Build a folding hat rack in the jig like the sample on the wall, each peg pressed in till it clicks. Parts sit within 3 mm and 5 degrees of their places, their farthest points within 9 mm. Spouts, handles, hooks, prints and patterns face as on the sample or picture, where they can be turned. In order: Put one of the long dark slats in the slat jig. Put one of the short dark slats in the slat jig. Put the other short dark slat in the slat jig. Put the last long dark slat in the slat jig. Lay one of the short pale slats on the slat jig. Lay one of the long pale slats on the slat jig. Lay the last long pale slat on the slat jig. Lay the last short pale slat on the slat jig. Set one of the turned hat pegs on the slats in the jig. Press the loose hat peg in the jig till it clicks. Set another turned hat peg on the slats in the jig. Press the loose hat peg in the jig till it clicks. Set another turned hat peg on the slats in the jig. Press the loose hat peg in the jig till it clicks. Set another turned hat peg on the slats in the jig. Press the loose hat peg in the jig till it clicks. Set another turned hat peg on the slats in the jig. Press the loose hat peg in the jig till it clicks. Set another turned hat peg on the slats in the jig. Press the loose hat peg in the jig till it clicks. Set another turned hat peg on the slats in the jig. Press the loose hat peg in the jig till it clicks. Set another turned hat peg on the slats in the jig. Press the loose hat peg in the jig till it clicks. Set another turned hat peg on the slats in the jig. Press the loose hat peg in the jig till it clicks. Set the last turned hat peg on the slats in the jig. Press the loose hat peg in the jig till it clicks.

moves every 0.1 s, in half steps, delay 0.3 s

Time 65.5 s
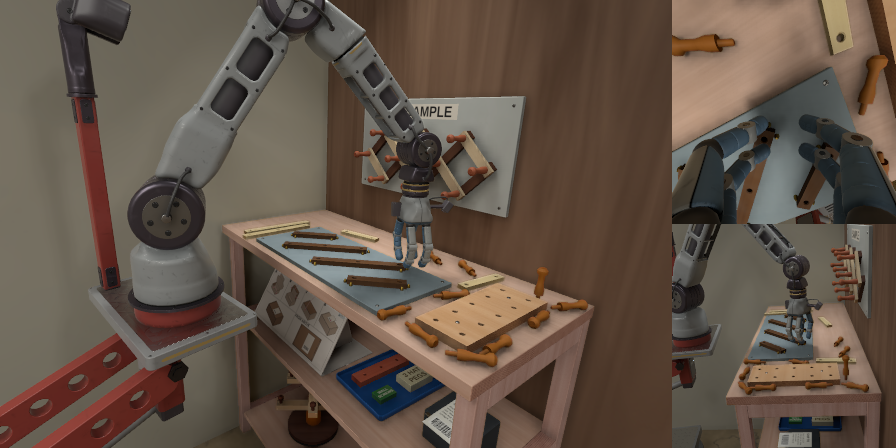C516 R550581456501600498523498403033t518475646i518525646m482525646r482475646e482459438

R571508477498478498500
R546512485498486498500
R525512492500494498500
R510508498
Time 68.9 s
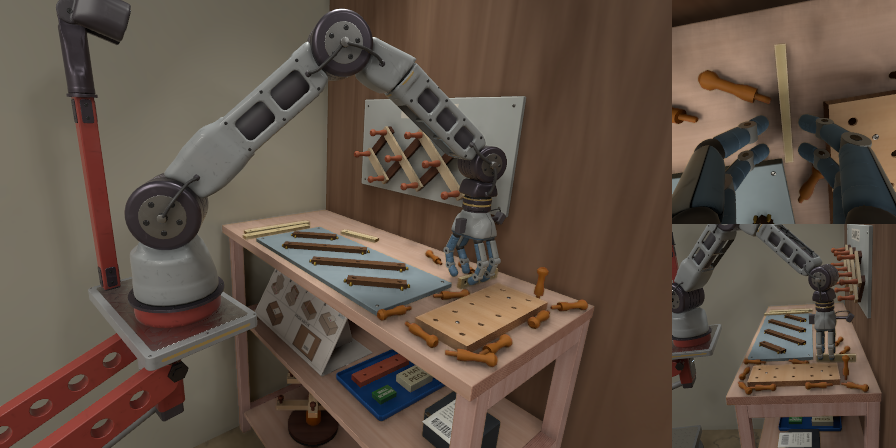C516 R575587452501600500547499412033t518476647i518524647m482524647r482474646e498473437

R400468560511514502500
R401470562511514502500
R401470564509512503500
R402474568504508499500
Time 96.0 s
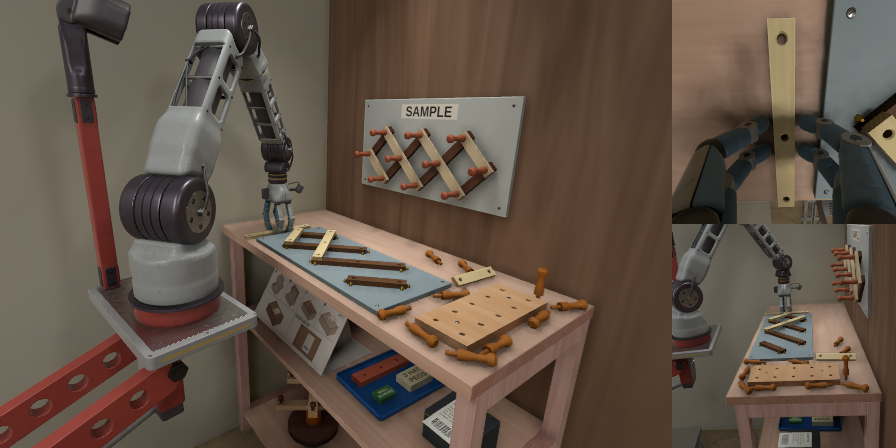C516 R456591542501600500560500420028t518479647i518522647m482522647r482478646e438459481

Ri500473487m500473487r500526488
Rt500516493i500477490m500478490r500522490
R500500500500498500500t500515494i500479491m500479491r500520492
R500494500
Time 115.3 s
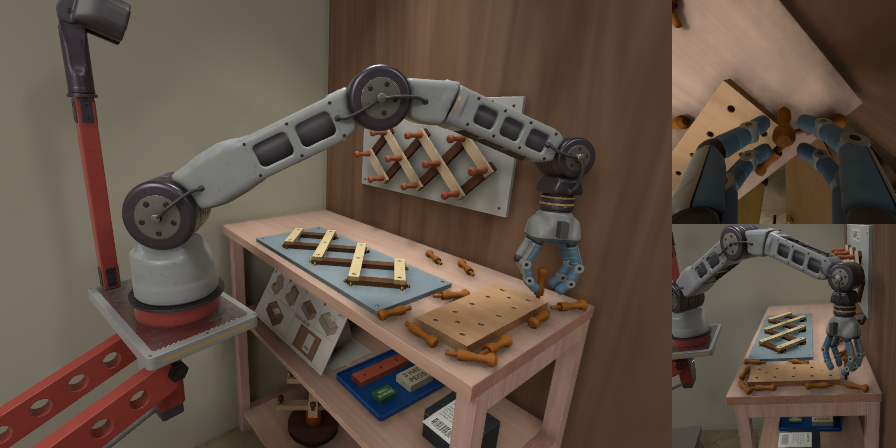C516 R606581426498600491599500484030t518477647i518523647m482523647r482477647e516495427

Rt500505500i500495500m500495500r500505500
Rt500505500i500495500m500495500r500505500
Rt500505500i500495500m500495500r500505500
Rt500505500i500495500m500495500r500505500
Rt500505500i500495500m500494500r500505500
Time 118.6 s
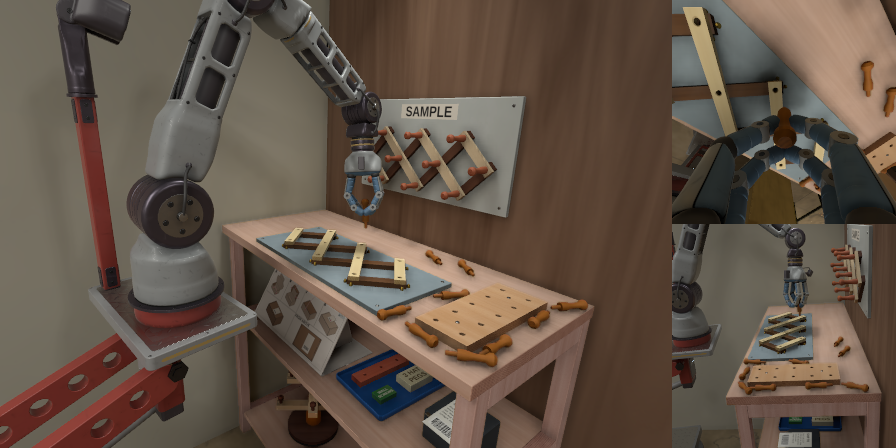C516 R513560490505599485598492484007t518490646i518512646m482505644r482494644e449447448

R395502579505500507500
R402508572505500505500
R415516564505500505500
R439526548505500505500
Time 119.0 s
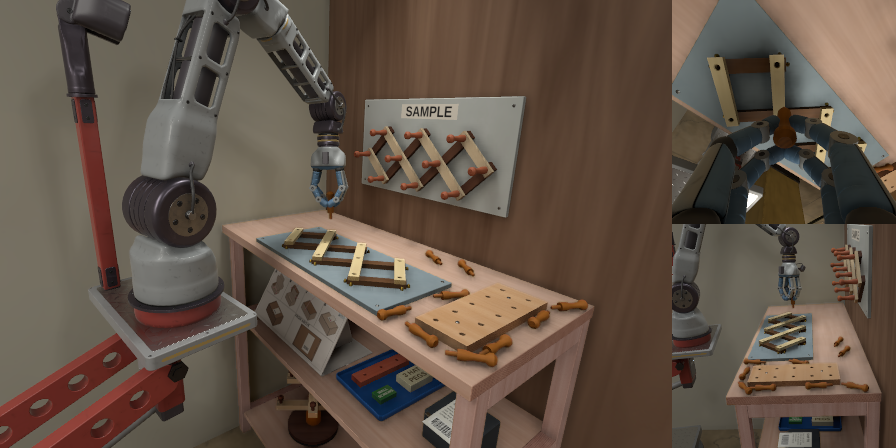C516 R490560508502599488599496485007t518490646i518512646m482505644r482494644e442446452

R462536530
R482536515
R495530505
R500518502
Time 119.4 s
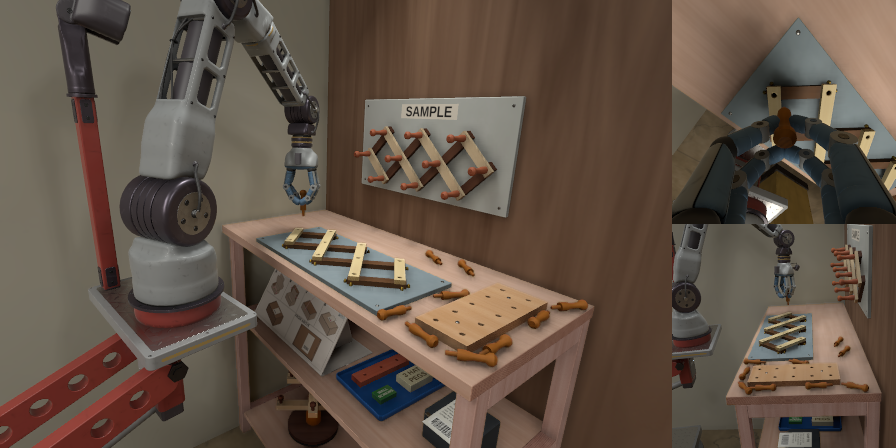C516 R474564520500600490599499485007t518490646i518512646m482505644r482494644e440448458

R500508500
R500502500
hold
hold
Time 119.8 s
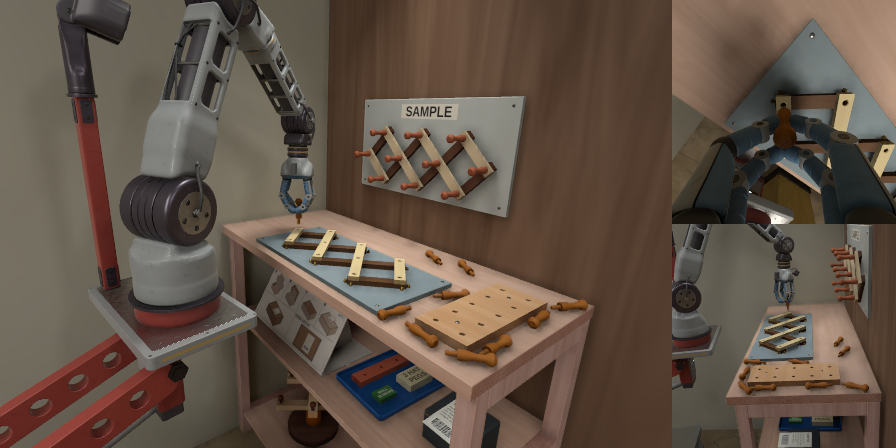C516 R472570521499600491599499485007t518490646i518512646m482505644r482494644e441449461

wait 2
R500504500
R500510498
R500516498
R500518498
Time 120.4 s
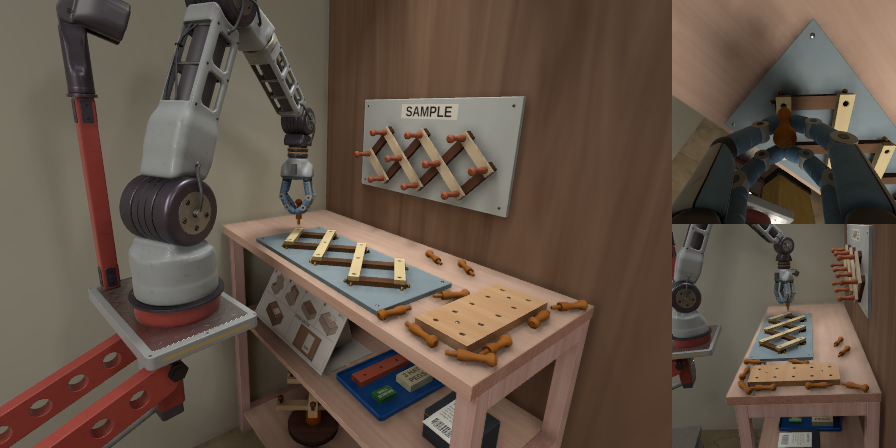C516 R472570521499600491599500485007t518490646i518512646m482505644r482494644e441449461

R500518500
R500516500502500500500
R500516500t500512495i500480491
R500514500
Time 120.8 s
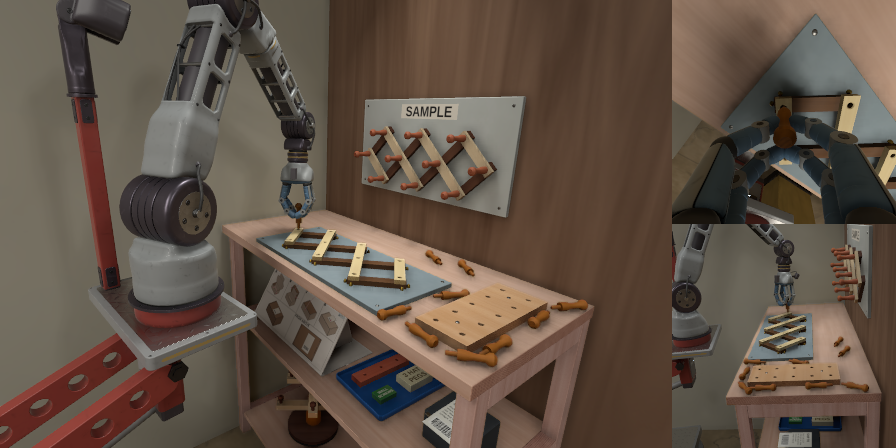C516 R472574521499600491599500485007t518490646i518512646m482505644r482494644e442450463

R500510500
R500506500
hold
R500504500
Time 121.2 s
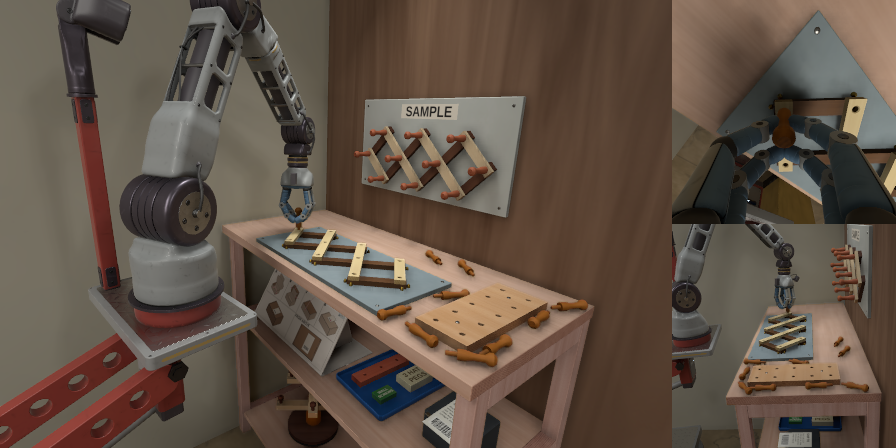C516 R472576521499600492599500485007t518489646i518512646m482505644r482494644e442451464

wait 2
Rt500510496i500485494m500490496r500510496
Rt500503499i500495498m500497499r500503499
Rt500499500i500501500m500501500r500499500
hold
Rt500499500
Ri500501500m500501500r500499500
Rt500497500i500503500m500503500r500497500
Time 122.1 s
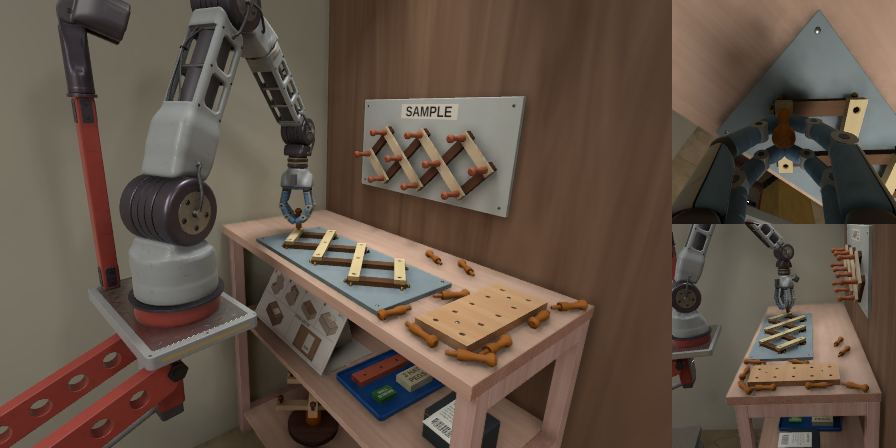C516 R472577521499600492599500485010t519488647i518513646m482507644r482493644e442451464

Rt500494500i500506500m500507501r500493501
Rm500508502r500492502
Rt500497500i500502500m500507502r500493502
Rm500505501r500495501
hold
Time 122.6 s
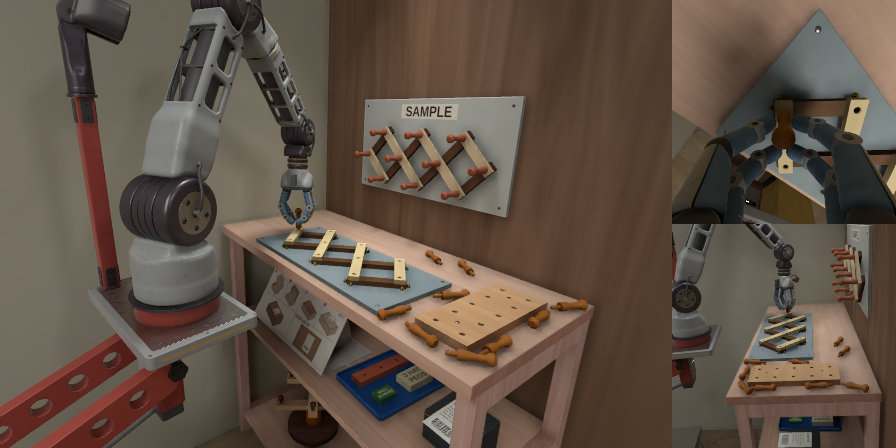C516 R472577521499600492599500485020t519482647i518518646m482513645r482487645e443451464

Rm500502500
hold
R500498498
R498492488
R498488476
R498484472
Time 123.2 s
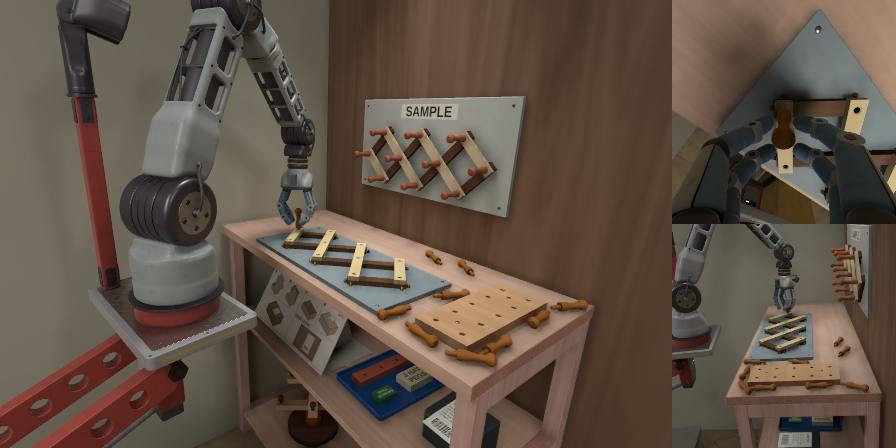C516 R472577521499600492599500485021t519481647i518519646m482518646r482482646e442451464

R498484472
hold
R499498494
hold
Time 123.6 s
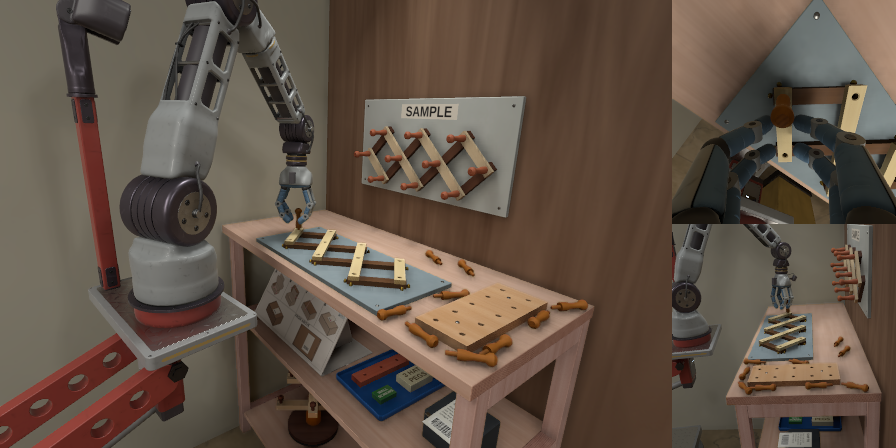C516 R471574516499600492599500485021t519481647i518519646m482518646r482482646e441448458

hold
hold
R500488500502500500500t500504499i500497500m500497500r500502500
R500476500506500499500t500506499i500495500m500496500r500504500
R499464504508500499500t500505500m500496500
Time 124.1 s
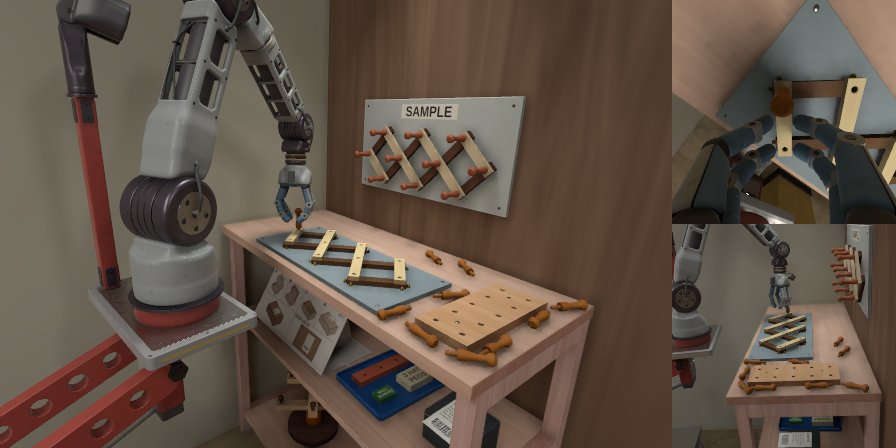C516 R471574515499600492599500485021t519481647i518519646m482518646r482482646e440448458

R500462512508500499500t500504500i500495500m500496500r500504500
R502470524508500499500t500504500i500495500m500496500r500504500
R503486532506500501500t500504500i500495500m500496500r500504500
R504504524t500504500i500495500m500496500r500504500
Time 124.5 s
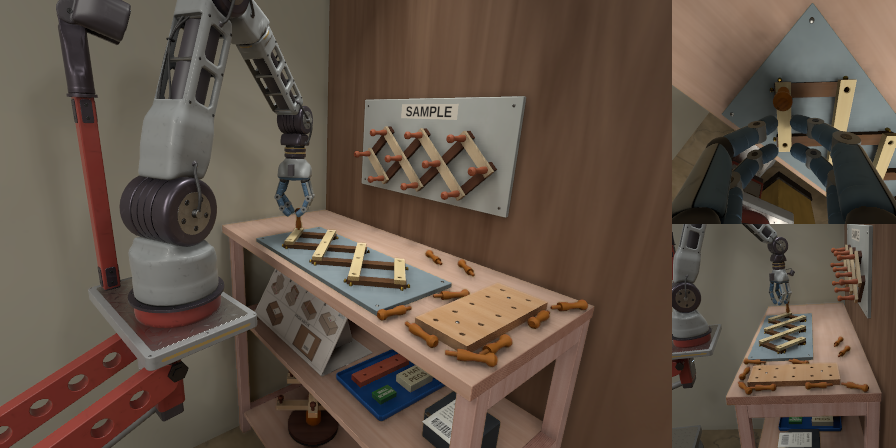C516 R471567516500600497599499485011t519487646i518514646m482514646r482486646e438446453

R502514510502500500500t500504500i500495500m500496500r500504500
R500516502t500504500i500495500m500496500r500504500
R500516500t500504500i500499500m500495500r500504500
R502522500t500499500r500504500
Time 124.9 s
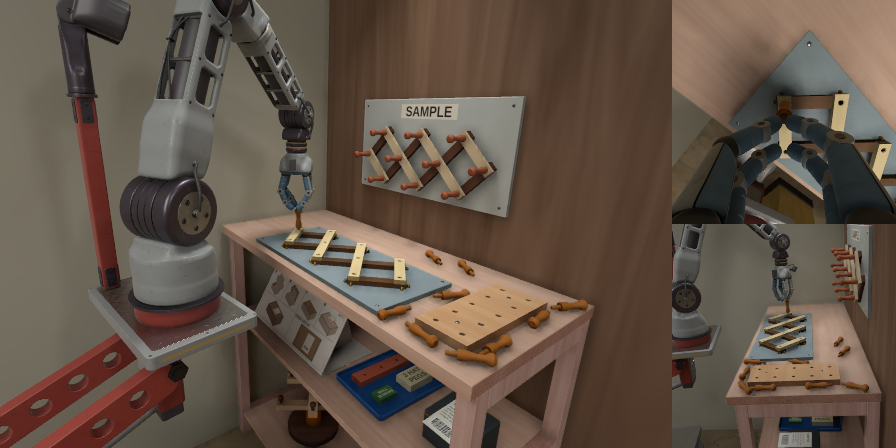C516 R472566521500600500599500485000t519492646i518508647m482509646r482490646e438446454

R502528498t500505497i500490495m500492496r500507496
R499526496r500507496
R499530496
hold
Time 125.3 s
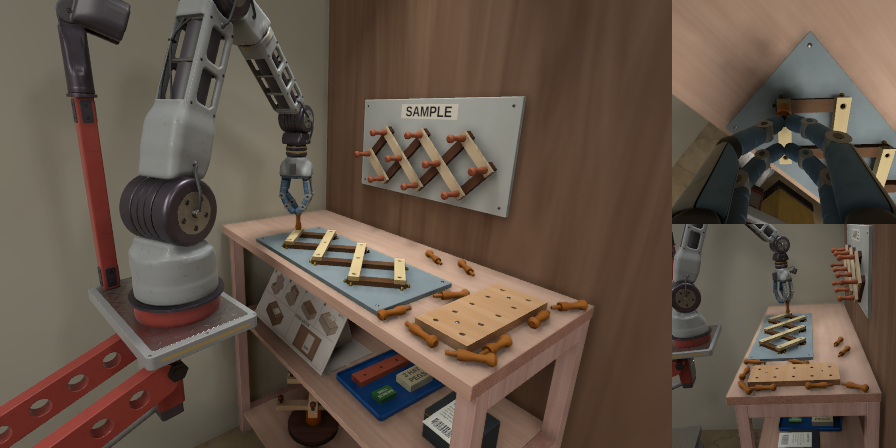C516 R472569521500600501599500485000t518493646i518509647m482506647r482493646e439447455

hold
R501506496
R503486493t500503500i500492498m500497499r500504499
R506482489496504501500t500499500i500498499m500502500r500499500
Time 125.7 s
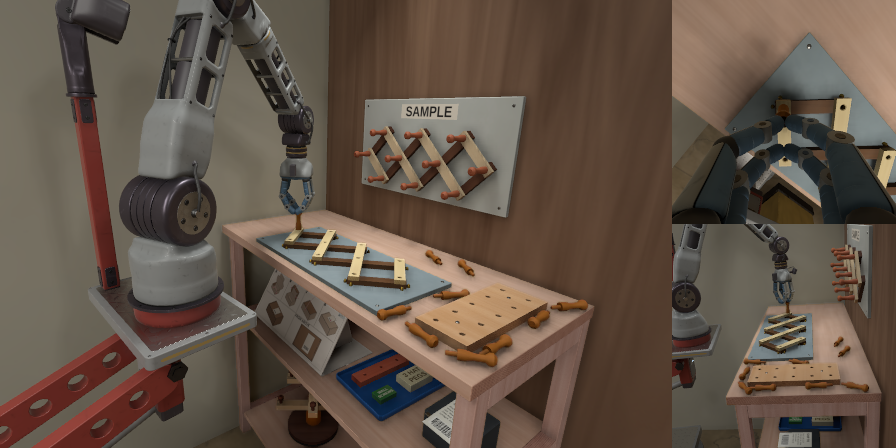C516 R472569521501600503599500485000t518493645i518509646m482506646r482494645e439447455

R511486480500510502500t500496501i500504501m500505501r500496501
R522494460505524505500t500496501i500505501r500496501
R535496438509536507500
R545500414510548511500
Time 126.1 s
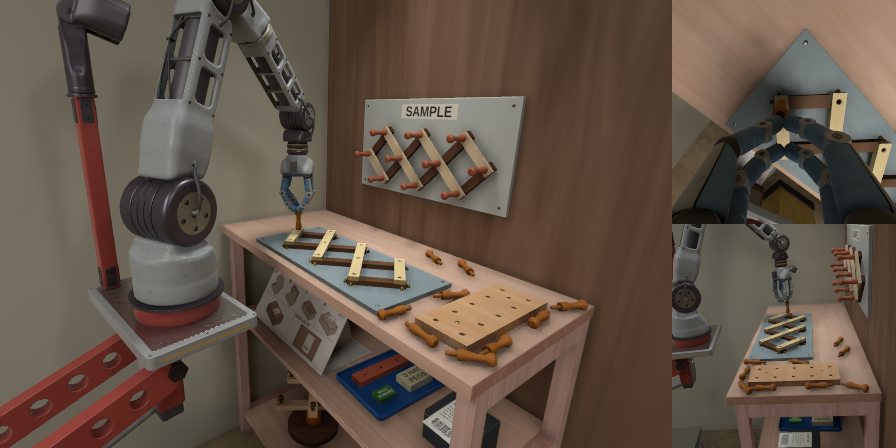C516 R473566519500600501598500482000t519493646i518507646m482507646r482493646e439446453

R554504396512556512500i500501500
R559508389512560514500
R559508389511562517500
R557510390509560521500
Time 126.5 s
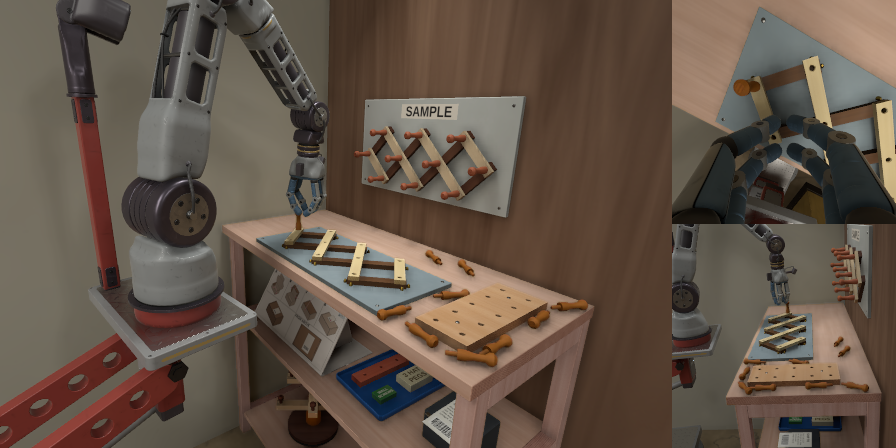C516 R482566501494599510586510450006t519489647i518511647m482510647r482490647e439443441

R557510390507560521500
R560510391506560523500
R559510389506558525500
R559510389504558528500
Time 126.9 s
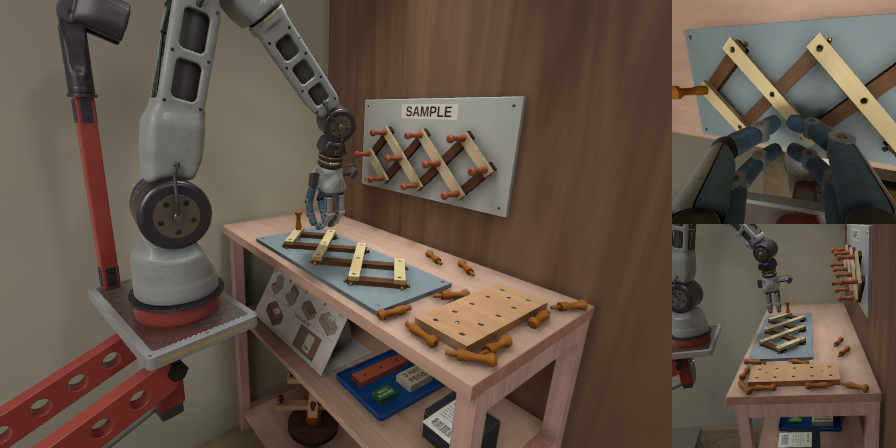C516 R494568477487596523552527419006t519489647i518511647m482511647r482489647e442442432

R559510389503558530500
R559512389501556530500
R561512389501556532500
R560510391501554534500
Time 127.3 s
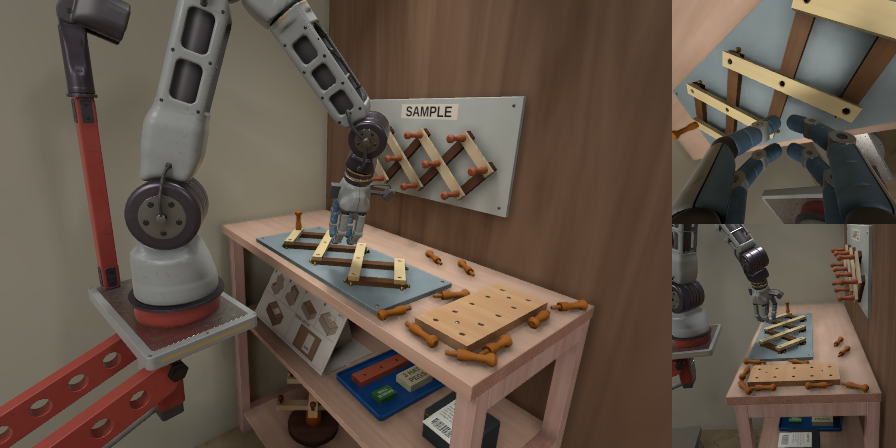C516 R506570453481591536505537407006t519489647i518511647m482511647r482489647e453445425

R560510391500552536500
R560512391498552539500
R559512389498550541500
R558512392496548541500
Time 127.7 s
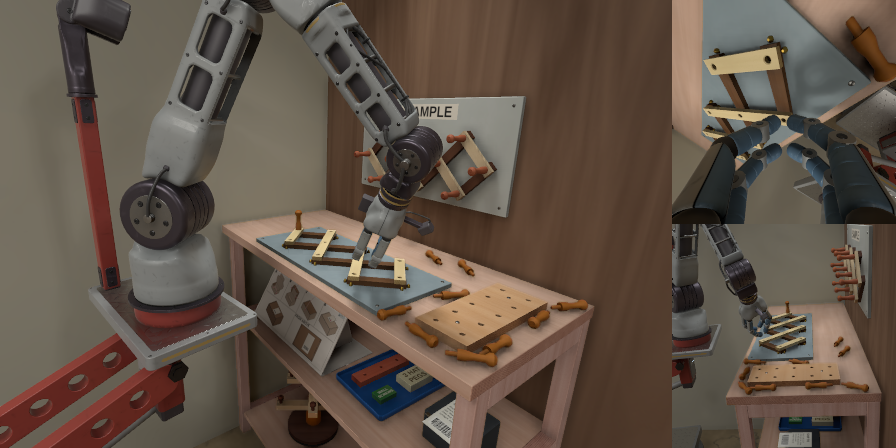C516 R517571432476586546464536414006t519489647i518511647m482511647r482489647e466449416

R556512394496546541500
R548516409495540535500
R539518427497532529500
R525516453497520519500
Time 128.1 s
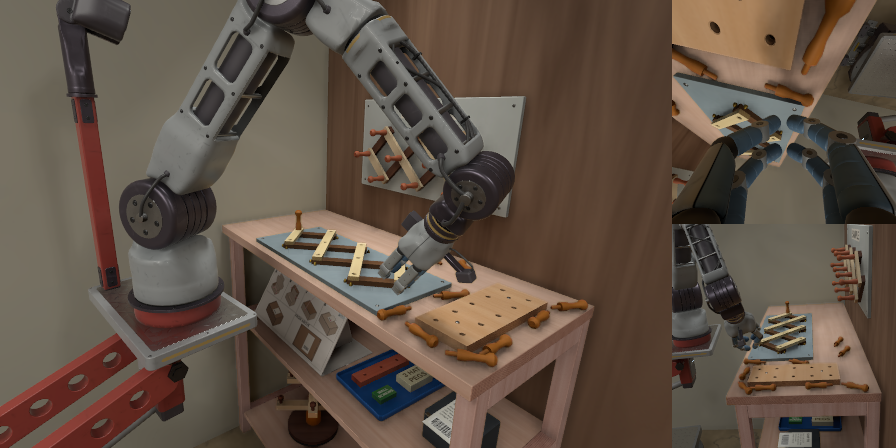C516 R531574406469576557423514438006t519489647i518511647m482511647r482489647e485464397

R514516475500510510500
R505510493
R502506498
R500500500498500500500
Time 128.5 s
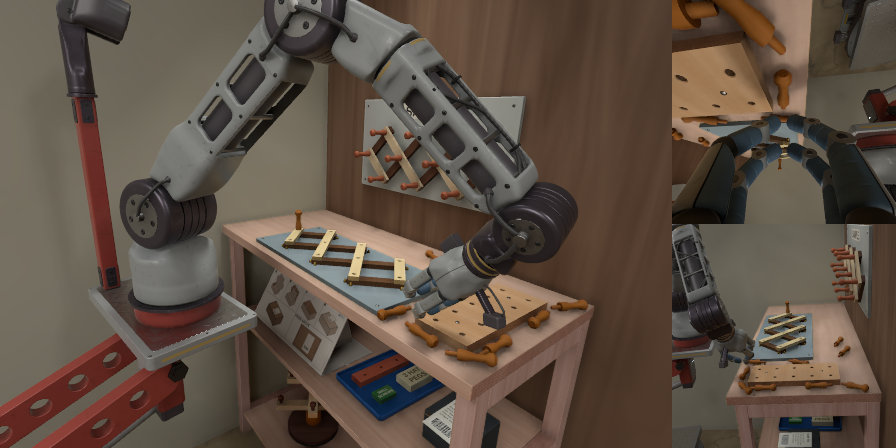C516 R536577394467572561412501452006t519489647i518511647m482511647r482489647e492473388

hold
hold
hold
hold
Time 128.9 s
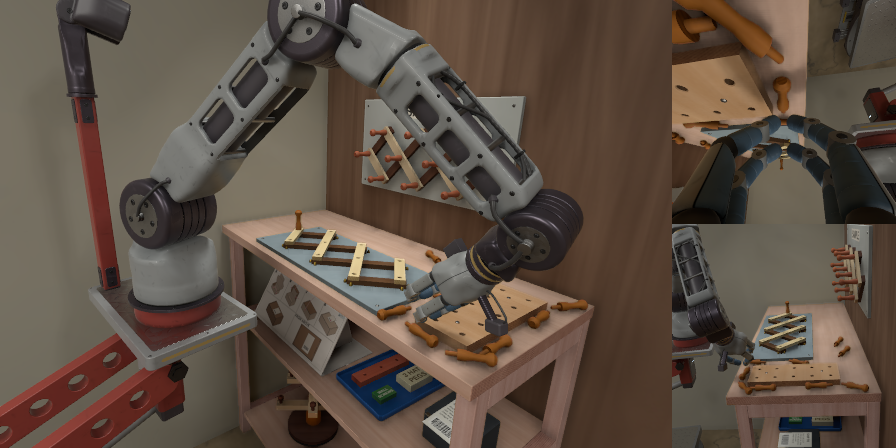C516 R537578394467572561412500452006t519489647i518511647m482511647r482489647e492473388

R500506502
R500512502
R498520502
R498524502
R500524502
R500520500
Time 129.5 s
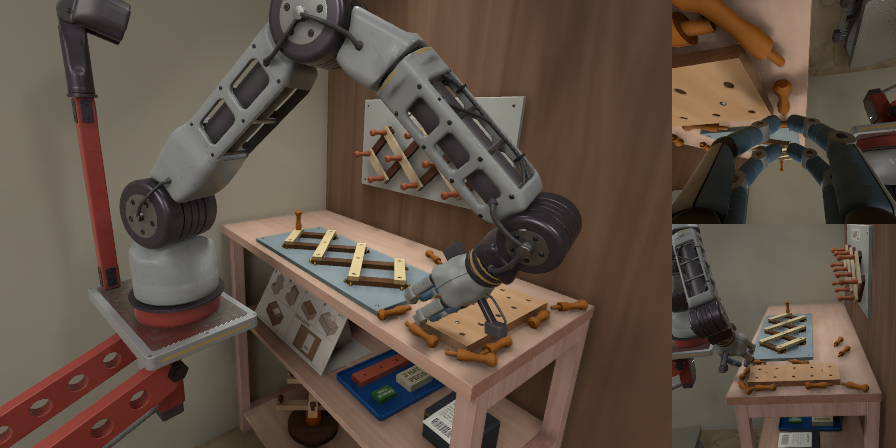C516 R537580394467572561412500452006t519489647i518511647m482511647r482489647e493474388

R500514500
R500508498
R501506492
R502504486
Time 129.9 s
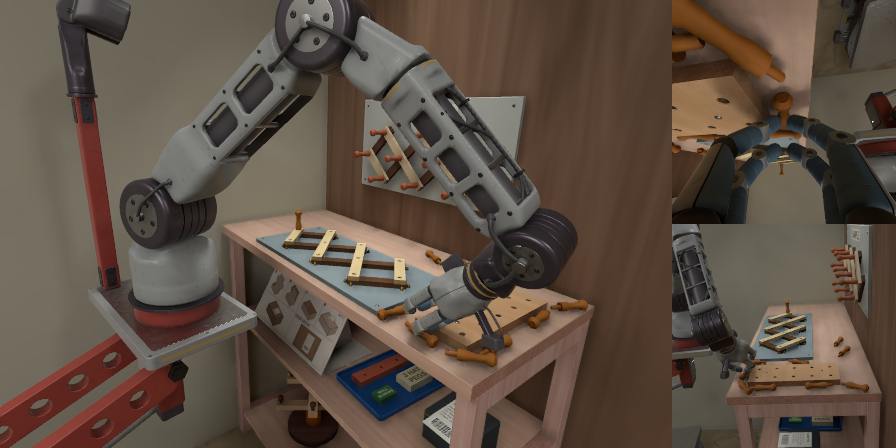C516 R537585394467572561412500452006t519489647i518511647m482511647r482489647e495476387

R501502482
R499500482
R500500488
hold
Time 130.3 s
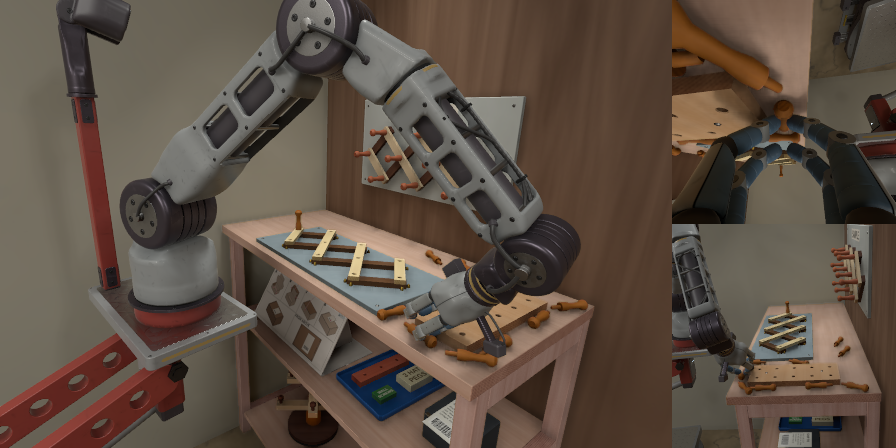C516 R537585392467572561412500452006t519489647i518511647m482511647r482489647e495478385

hold
hold
hold
Rt500497500i500503500m500504500r500496500
Rt500493500i500506500m500507500r500493500
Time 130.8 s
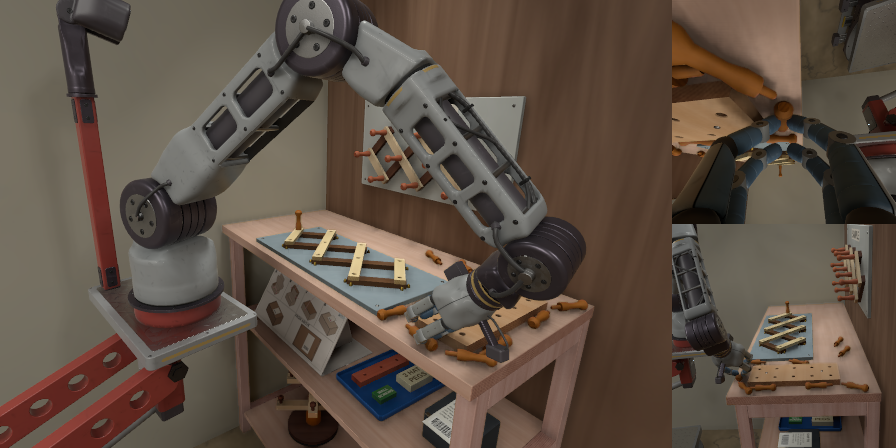C516 R537585390467572561412500452006t519489647i518511647m482511647r482489647e495478385

R500500498i500506500
hold
R500500500
hold
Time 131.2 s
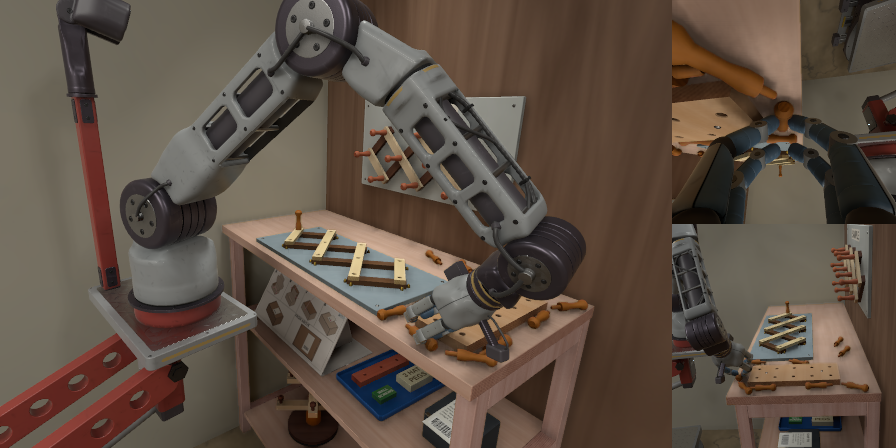C516 R537585390467572561412500452011t519486647i518513647m482513647r482487647e495478385

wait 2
R498500502502502500500
R497502505504506501500
R497504505505508503500
R495510505503508504500
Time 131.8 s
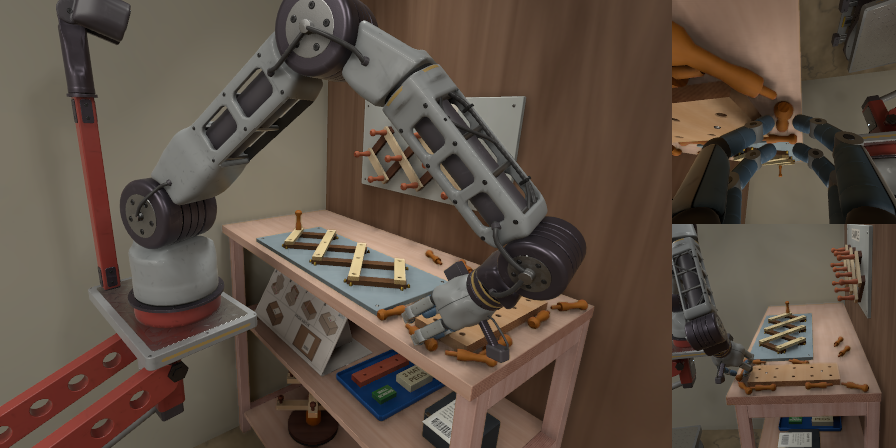C516 R537585390467572561412500453019t519482647i518517647m482517647r482483647e495478384

R496512503502506502500
R498510502
R500506500
hold
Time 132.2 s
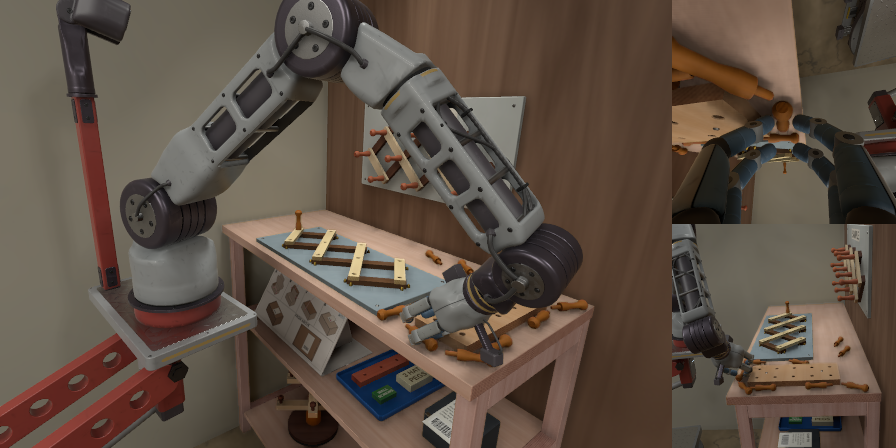C516 R536587391469570565410499457019t519482647i518518647m482517647r482483647e495479383

hold
hold
Rt500504500i500496500m500496500r500504500
Rt500505500i500495500m500495500r500505500
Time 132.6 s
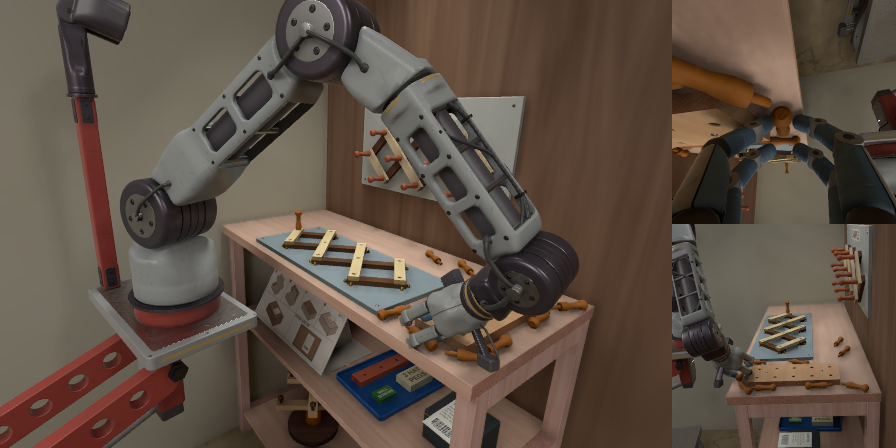C516 R536588391470569565409500458019t519482647i518518647m482517647r482483647e495479383

R500502500t500505500i500495500m500495500r500505500
hold
Rt500505498i500493497m500493497r500507497
Rt500510496i500486494m500487494r500513494
Rt500514493i500480490m500482491r500518491
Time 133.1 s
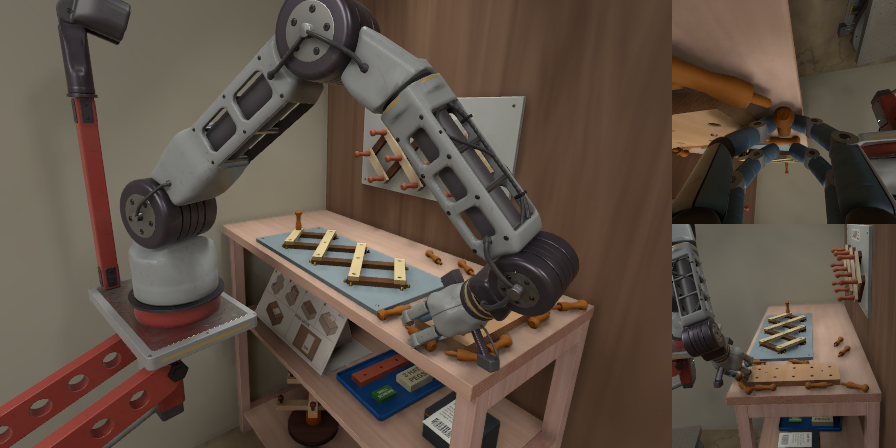C516 R536588391469569565409500458011t518487647i518514647m482513647r482487647e495479383

Rt500509496i500487494m500492496r500508496
Rt500505498i500492497m500499499r500502499
Rm500499500
hold
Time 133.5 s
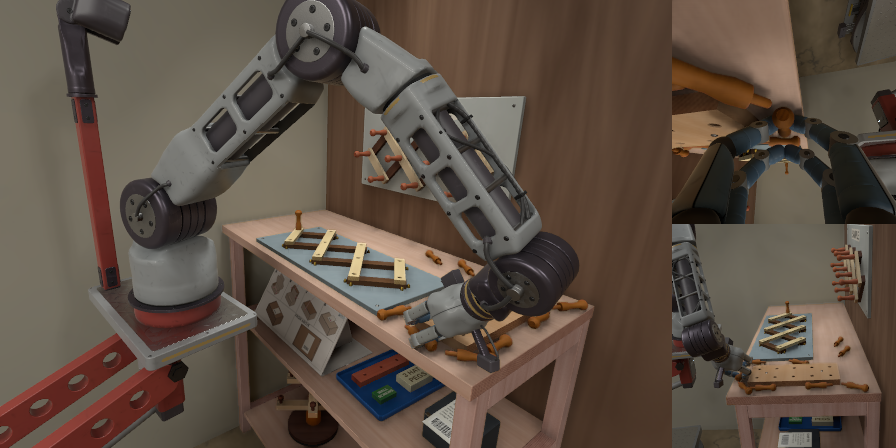C516 R536588391470569565409500458007t518489646i518512646m482506644r482494644e495479383

Rt500505498
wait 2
R500498500
R500492500
R498482502502498498500
R499472504
R496468515503492493500
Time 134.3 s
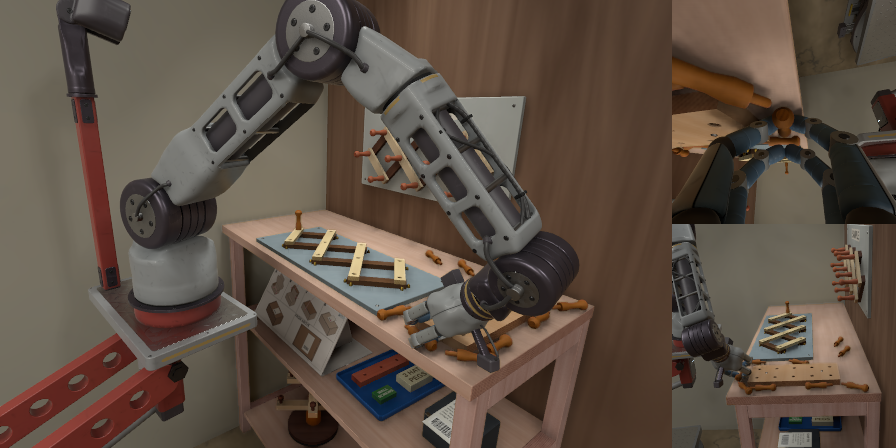C516 R536587391469569565409500458008t518488646i518512646m482507644r482494644e495479383

R491468534508482485500
R483472557512470474500
R476480577516458463500
R472486592519450456500
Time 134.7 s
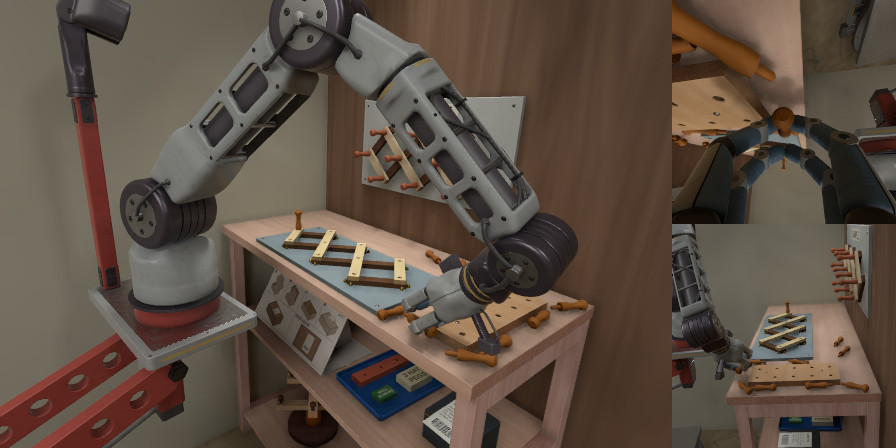C516 R535582394469569565412505454008t518488646i518512646m482507644r482494644e493476385

R471490598521446456500t500506498i500491497m500496499r500503499
R470490602523446456500t500507497i500489496m500494498r500505498
R470490602525444453500t500509496i500487495m500492497r500507497
R469490600525444453500t500510496i500485494m500491496r500509496
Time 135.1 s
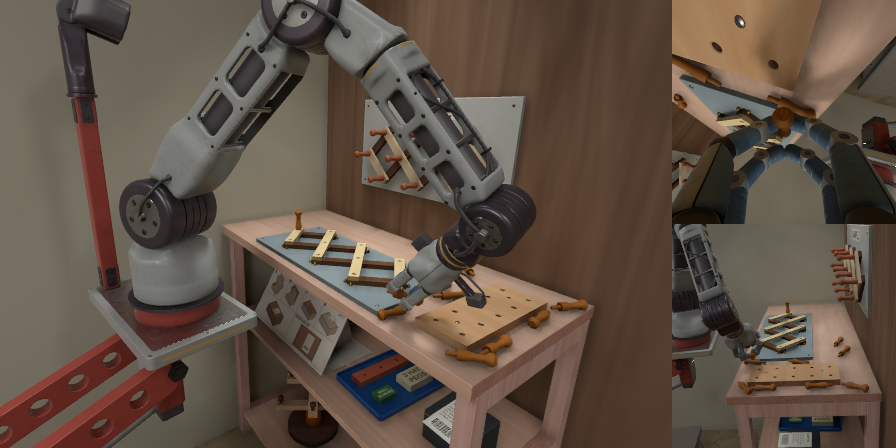C516 R530578411468571563436534431008t518488646i518512646m482507644r482494644e489468395

R469492600525444453500t500511495i500484493m500490495r500511495
R469492600525444455500t500513494i500482492m500488494r500513494
R470490602525444455500
R470490602525444455500t500513494i500481492m500487494r500513494
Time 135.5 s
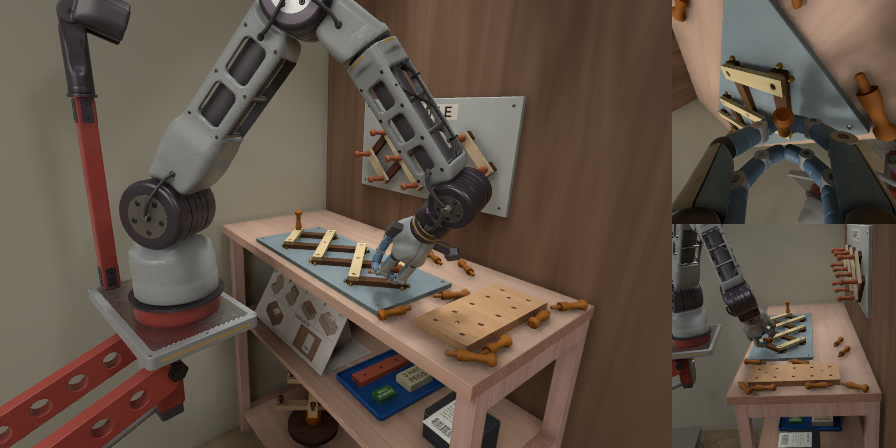C516 R524576434466571562486561422007t518489646i518512646m482506644r482494644e485461407

R469490600525444455500
R469492600526444457500
R467490600526444457500
R470490602528444457500
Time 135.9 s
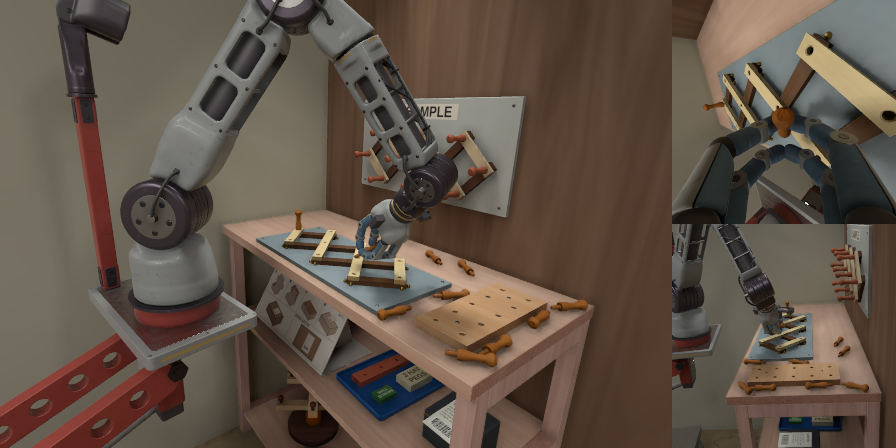C516 R517574459465572559545569443007t518489646i518512646m482506644r482495644e479456422

R470490602528442457500
R469492600528442459500
R469490600528444459500
R471490600528444459500
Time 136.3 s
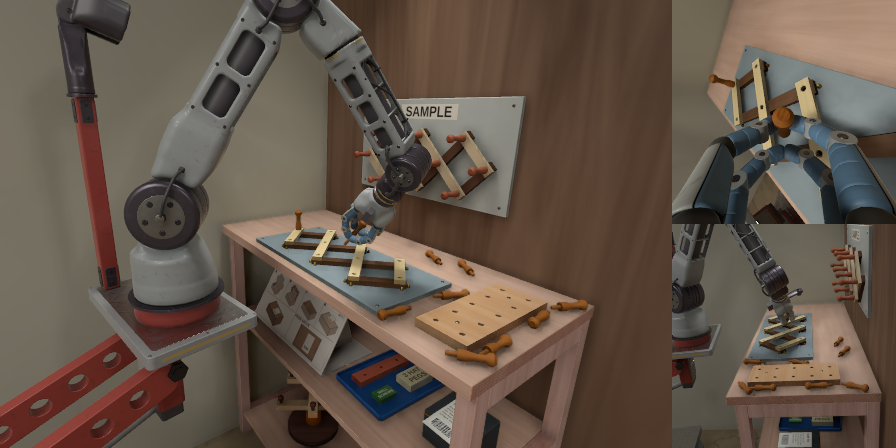C516 R510572481463573557582554484007t518489646i518512646m482506644r482495644e474454433

R469492600528442459500
R472496594527446463500
R475500583525454468500
R481506562520464474500
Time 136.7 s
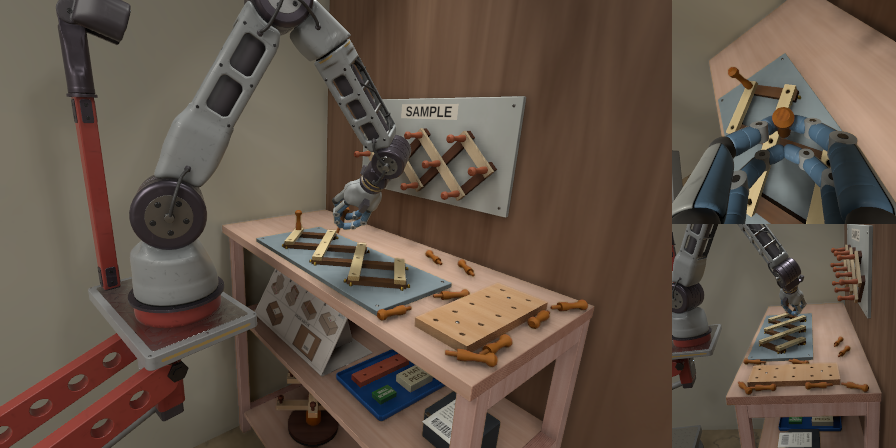C516 R504570503461574555592525531007t518489646i518512646m482506644r482495644e470454443

R488508540512478484500t500511495i499484493m500490495r500510495
R495508521507488493500t500507497i499490496m500496498r500504498
Rt500506498i499492497m500498499r500502499
R500502500i499492497
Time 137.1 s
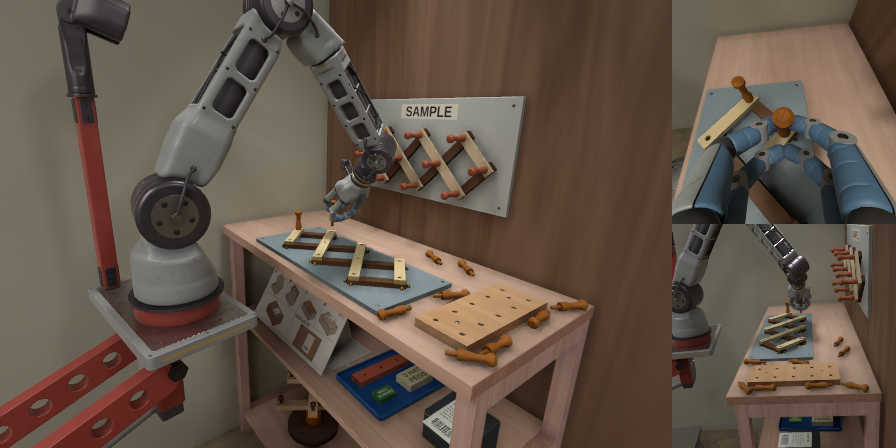C516 R500571517461574554582502557007t518489646i518512646m482506644r482495644e470455450

Ri499491497r500503499
Ri499491497
hold
hold
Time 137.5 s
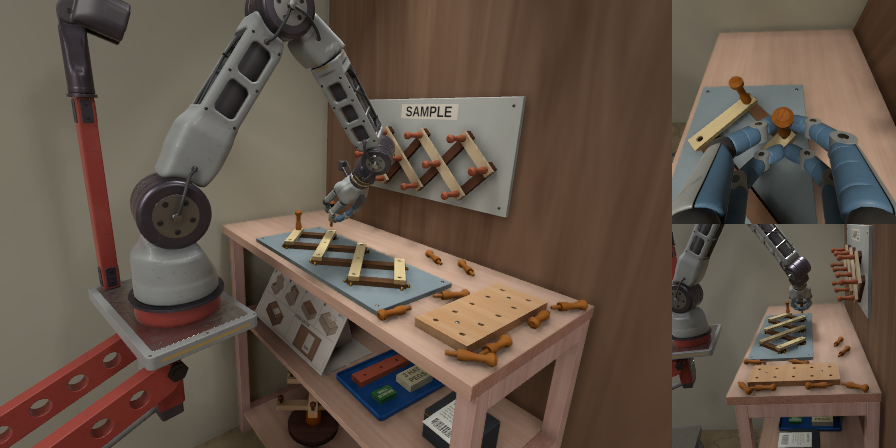C516 R500571518460574554581500559008t518488646i518512646m482507644r482494644e470456451

hold
R500506500
R500512500498500498500
R498516500
R498518500
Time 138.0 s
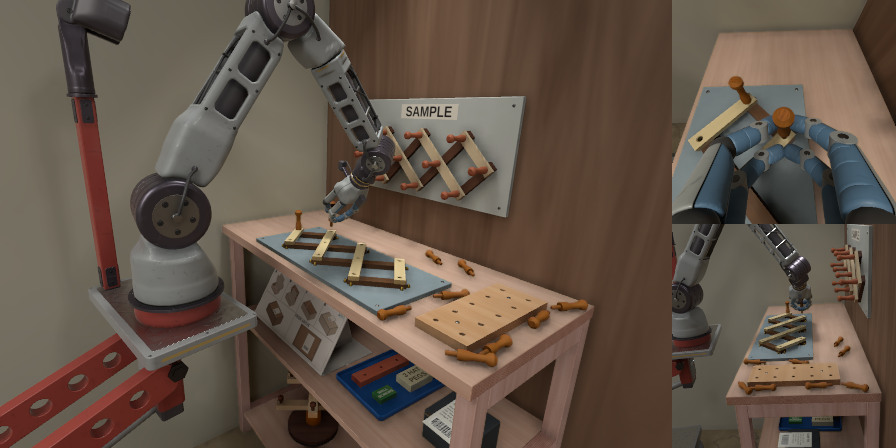C516 R500572518460574555581500559008t518488646i518512647m482507644r482494644e471456451

R500518500
R500516500
R500516500
R500514500
